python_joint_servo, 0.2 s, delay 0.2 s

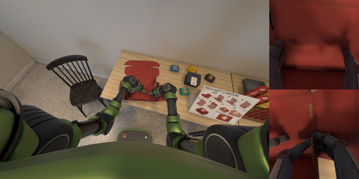R joints 0 -3 94 40 -81 84, 483 -148 826, 20 0 -98, -1 -100 0, 0, tips 0 -9 144, 12 7 147, -12 8 146. L joints -20 9 78 38 -75 104, 494 0 816, 1 0 -100, 0 -100 0, 126, tips 0 75 146, 12 -74 147, -12 -74 147. Torso joints 715. Base. Camera 92 4 1700, 45 3 -89, 7 -100 0
right.servo_j([-0.008, -0.060, 1.638, 0.704, -1.409, 1.459])
right.gripper.move(0.000)
right.move_thumb(0.000, -0.009, 0.144)
right.move_index(0.012, 0.007, 0.147)
right.move_middle(-0.012, 0.008, 0.146)
left.servo_j([-0.352, 0.165, 1.359, 0.669, -1.306, 1.811])
left.gripper.move(0.126)
left.move_thumb(0.000, 0.075, 0.146)
left.move_index(0.012, -0.074, 0.147)
left.move_middle(-0.012, -0.074, 0.147)
torso.move(0.715)
base.move(0.000, 0.000, 0.000)

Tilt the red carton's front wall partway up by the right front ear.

right.servo_j([-0.007, -0.059, 1.632, 0.705, -1.404, 1.455])
right.gripper.move(0.014)
right.move_thumb(0.000, -0.018, 0.145)
right.move_index(0.012, 0.018, 0.147)
right.move_middle(-0.012, 0.017, 0.146)
left.servo_j([-0.347, 0.167, 1.332, 0.683, -1.298, 1.787])
left.gripper.move(0.118)
left.move_thumb(0.000, 0.071, 0.147)
left.move_index(0.012, -0.069, 0.148)
left.move_middle(-0.012, -0.065, 0.150)
torso.move(0.714)
